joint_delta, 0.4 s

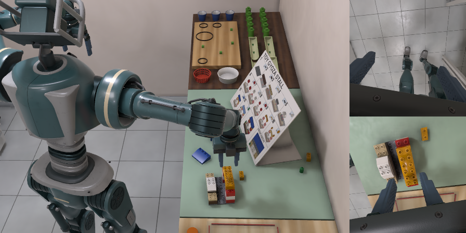R joints 48 114 -88 119 -94 50 -18, 200 -515 155, 1 0 -100, 41 -91 1, 41. L joints 101 51 -89 109 100 -97 59, 428 213 353, 0 0 -100, 0 -100 0, 110. Torso joints 507. Base. Camera -784 -781 1257, 69 32 -65, 38 -92 -6

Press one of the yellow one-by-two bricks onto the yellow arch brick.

R500498499496503500497500 L500497500499500500502500 B508481500
